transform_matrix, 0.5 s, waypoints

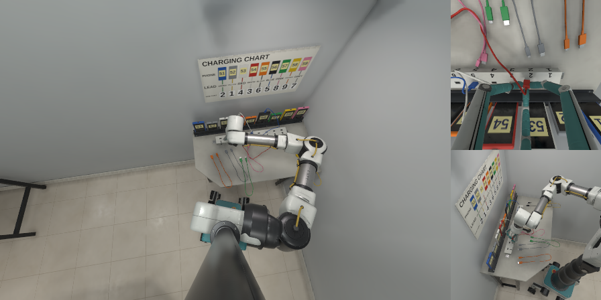R 515 68 82, 23 9 -97, 16 98 12, 10, tips 0 -13 199, 11 10 199, -6 4 197. Base. Camera 38 6 1080, 35 7 -93, 20 -98 0
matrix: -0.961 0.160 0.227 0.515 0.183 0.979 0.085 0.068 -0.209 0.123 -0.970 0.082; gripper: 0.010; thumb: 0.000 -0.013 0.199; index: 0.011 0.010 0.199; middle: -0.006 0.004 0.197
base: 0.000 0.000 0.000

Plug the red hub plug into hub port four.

matrix: -0.959 0.159 0.234 0.522 0.183 0.979 0.087 0.066 -0.215 0.127 -0.968 0.101; gripper: 0.000; thumb: 0.000 -0.007 0.197; index: 0.004 0.003 0.197; middle: -0.005 0.003 0.197
